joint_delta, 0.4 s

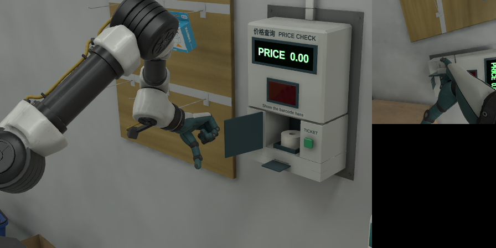R joints -31 138 99 -123 50 -110, 468 -524 1082, -9 -59 -80, 93 -33 14, 96, tips 15 -36 106, 27 143 97, 5 40 64, -10 38 58, -18 28 71. Torso joints 372. Camera -823 -523 1612, 94 4 -33, 3 -100 -4

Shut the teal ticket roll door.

R491431519385617543500i500500500m500500500r500499501l501503493
